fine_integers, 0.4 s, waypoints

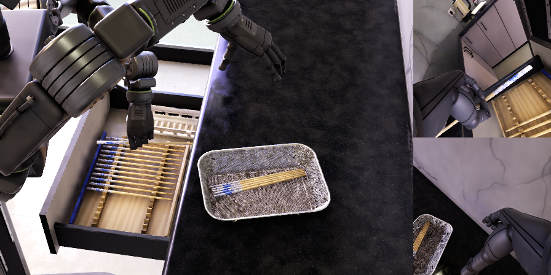R 508 -33 659, -1 0 -100, 98 -17 -1, 81, tips 13 -10 103, 18 89 104, 3 90 105, -11 90 102, -24 88 86. L 272 177 252, 2 4 -100, 7 100 4, 0, tips 15 -32 90, 16 -46 92, 6 -37 54, -8 -35 48, -18 -35 43. Base. Camera 371 -892 1362, 5 70 -71, 100 -6 1
50786,-3334,65949,-24036,-20153,77,8060,1254,-1035,10329,1775,8899,10427,331,8962,10528,-1055,8990,10218,-2367,8784,8576,27211,17733,25238,1046,31241,654,0,1463,-3172,9027,1646,-4553,9178,577,-3719,5393,-811,-3522,4777,-1800,-3479,4309,0,0,0

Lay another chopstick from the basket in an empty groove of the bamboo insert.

50824,-3368,65934,-24042,-20154,76,8060,1252,-1034,10329,1776,8898,10428,330,8961,10528,-1056,8989,10218,-2367,8783,8577,21650,20524,10320,2885,31230,792,0,1498,-3545,8829,1682,-4109,8917,575,-3720,5384,-823,-3449,4847,-1774,-3481,4304,4,-1,-1
